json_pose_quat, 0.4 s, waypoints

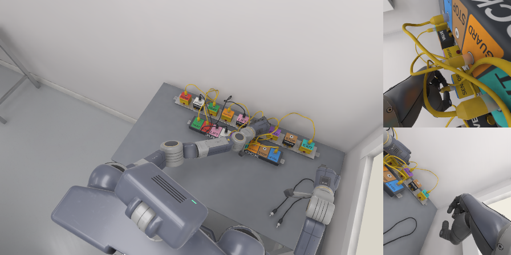R 476 -417 241, 32 -28 -90, 94 15 29, 11, tips 18 28 107, 17 65 108, 6 44 74, -10 40 66, -22 39 60. L 733 -113 81, 86 28 -43, -34 94 -6, 1, tips 15 -36 105, 18 -58 108, 6 -45 63, -10 -43 56, -22 -42 50. Base. Camera -15 -140 1236, 42 24 -87, 45 -89 -3
{"right": {"position": [0.476, -0.417, 0.241], "rotation": [0.220, 0.653, 0.725, 0.005], "gripper": 0.011, "thumb": [0.018, 0.028, 0.107], "index": [0.017, 0.065, 0.108], "middle": [0.006, 0.044, 0.074], "ring": [-0.010, 0.040, 0.066], "little": [-0.022, 0.039, 0.060]}, "left": {"position": [0.733, -0.113, 0.081], "rotation": [0.532, -0.161, 0.829, 0.065], "gripper": 0.001, "thumb": [0.015, -0.036, 0.105], "index": [0.018, -0.058, 0.108], "middle": [0.006, -0.045, 0.063], "ring": [-0.010, -0.043, 0.056], "little": [-0.022, -0.042, 0.050]}, "base": [0.000, 0.000, 0.000]}

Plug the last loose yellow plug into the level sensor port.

{"right": {"position": [0.477, -0.417, 0.241], "rotation": [0.217, 0.653, 0.725, 0.005], "gripper": 0.012, "index": [0.018, 0.065, 0.108], "ring": [-0.010, 0.041, 0.066]}, "left": {"position": [0.733, -0.108, 0.077], "rotation": [0.528, -0.161, 0.831, 0.072], "gripper": 0.000, "thumb": [0.020, -0.059, 0.090], "index": [0.023, -0.035, 0.091]}}
